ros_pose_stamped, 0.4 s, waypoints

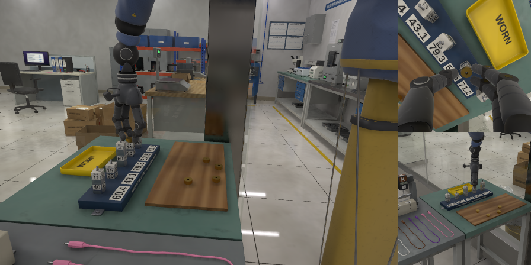R -183 -966 102, 1 0 -100, -75 -66 0, 27, tips 0 -25 177, 15 24 178, -15 24 178. Base. Camera 629 -837 373, -94 12 -31, 12 99 3
pose: {position: {x: -0.1827, y: -0.9655, z: 0.1024}, orientation: {x: -0.911, y: 0.412, z: -0.003, w: 0.001}}
gripper: {position: 0.0269}
thumb: {thumb_x: 0.0000, thumb_y: -0.0255, thumb_z: 0.1769}
index: {index_x: 0.0152, index_y: 0.0240, index_z: 0.1779}
middle: {middle_x: -0.0152, middle_y: 0.0238, middle_z: 0.1776}
base: {forward: 0.0000, left: 0.0000, turn_left: 0.000}

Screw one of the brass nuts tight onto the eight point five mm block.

pose: {position: {x: -0.1843, y: -0.9650, z: 0.1014}, orientation: {x: -0.989, y: 0.151, z: -0.004, w: -0.002}}
gripper: {position: 0.0193}
thumb: {thumb_x: 0.0000, thumb_y: -0.0195, thumb_z: 0.1759}
index: {index_x: 0.0152, index_y: 0.0190, index_z: 0.1779}
middle: {middle_x: -0.0152, middle_y: 0.0198, middle_z: 0.1776}
base: {forward: 0.0000, left: 0.0001, turn_left: 0.000}
